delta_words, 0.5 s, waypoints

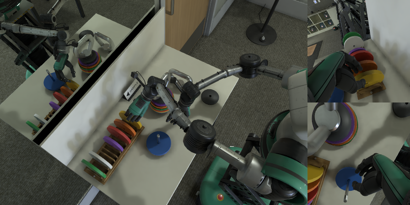R 38 1096 517, -64 58 -50, 41 81 42, 21, tips 15 29 124, 20 65 125, 4 66 125, -13 66 122, -28 68 109. L -153 1073 549, -34 93 14, 51 6 86, 23, tips 15 -28 124, 21 -66 125, 4 -66 125, -13 -67 122, -27 -68 109. Base. Camera 1240, -3 87 49, 100 4 0

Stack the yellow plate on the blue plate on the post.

R right 0 close 1t500500500i500500500m500500500r500500500l500500500 L left 11 down 41 near 2 tipaway 1 tipright 1 open 1t500499500i500500500r501499500l500500500 B500500500
